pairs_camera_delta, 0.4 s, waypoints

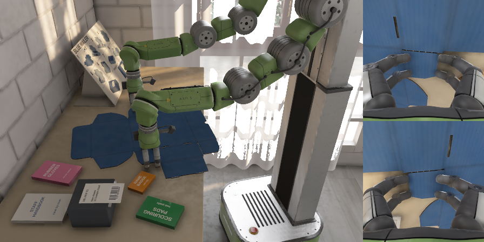R -192 -46 1442, 6 92 39, 22 37 -90, 49, tips 18 -34 131, 18 31 130, -18 31 130, -18 -34 131. L -113 129 1173, -3 72 69, 22 68 -70, 48, tips 18 33 131, 18 -31 130, -18 -31 130, -18 33 131. Base. Camera 754, -2 -84 -55

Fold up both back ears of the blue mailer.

R: position x=+1 y=-3 z=-7 rotation rx=-5.3 ry=+0.8 rz=-1.1 grip=-18 thumb thumb_x=+0 thumb_y=+6 thumb_z=-2 index index_x=+0 index_y=-6 index_z=-2 middle middle_x=+0 middle_y=-6 middle_z=-2 ring ring_x=+0 ring_y=+7 ring_z=-2 | L: position x=-1 y=-9 z=-1 rotation rx=+5.3 ry=-0.5 rz=+0.8 grip=-20 thumb thumb_x=+0 thumb_y=-5 thumb_z=-1 index index_x=+0 index_y=+6 index_z=-1 middle middle_x=+0 middle_y=+6 middle_z=-1 ring ring_x=+0 ring_y=-8 ring_z=-2 | base forward=+0 left=+0 turn_left=+0.0
